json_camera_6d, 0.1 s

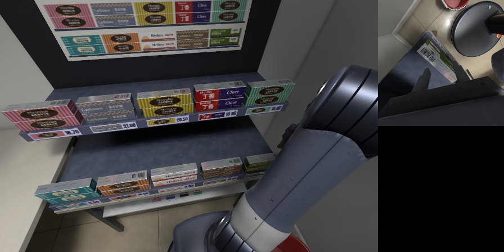R 392 111 646, -14 65 75, -25 71 -66, 56. Base. Head -10 46. Camera 694, 0 -70 -72
{"arm": {"position": [0.392, 0.111, 0.646], "rotation": [0.959, 0.276, -0.064, -0.248, 0.710, -0.659], "gripper": 0.056}, "base": [0.000, 0.000, 0.000], "head": [-0.170, 0.799]}

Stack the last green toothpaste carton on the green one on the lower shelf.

{"arm": {"position": [0.421, 0.122, 0.607], "rotation": [0.788, 0.531, -0.311, -0.607, 0.585, -0.538], "gripper": 0.096}, "base": [0.000, 0.000, 0.000], "head": [-0.170, 0.799]}
